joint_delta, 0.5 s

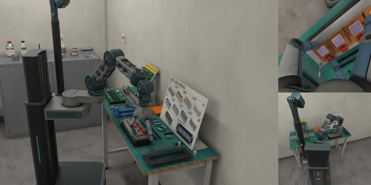R joints 6 39 35 86 6 62 -77, 513 -342 64, -7 0 -100, 90 43 -6, 55, tips 0 -38 158, 121 0 140, 0 36 157, -122 0 140. Torso joints 536. Base. Camera 448 -1642 792, 3 93 -36, 100 -3 3

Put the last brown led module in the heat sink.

R503497483494501522498505t500500500i503500498m500504501r499500498 B500500500
